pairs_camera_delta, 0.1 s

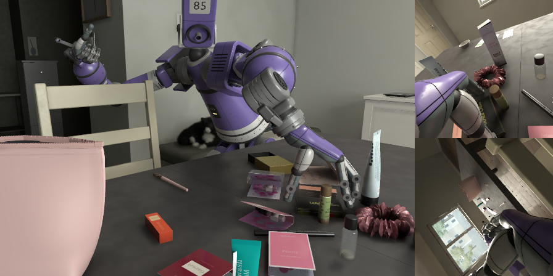R -392 -336 1079, 60 -47 -64, 16 86 -48, 79, tips 15 -1 124, 21 93 125, 4 94 125, -12 94 122. L 208 111 598, -1 99 11, -98 -3 19, 95, tips 15 9 124, 21 -98 126, 4 -103 125, -12 -104 122. Camera 268, 0 -98 -22

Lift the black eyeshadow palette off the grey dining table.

R: position x=+0 y=+0 z=+0 grip=-1 thumb thumb_x=+0 thumb_y=+0 thumb_z=+0 middle middle_x=+0 middle_y=+1 middle_z=+0 ring ring_x=+0 ring_y=+1 ring_z=+0 | L: position x=+0 y=+2 z=+0 rotation rx=-0.1 ry=-0.1 rz=+0.0 grip=-1 thumb thumb_x=+0 thumb_y=+0 thumb_z=+0 index index_x=+0 index_y=-4 index_z=-2 middle middle_x=+0 middle_y=+0 middle_z=+0 ring ring_x=+0 ring_y=+0 ring_z=+0
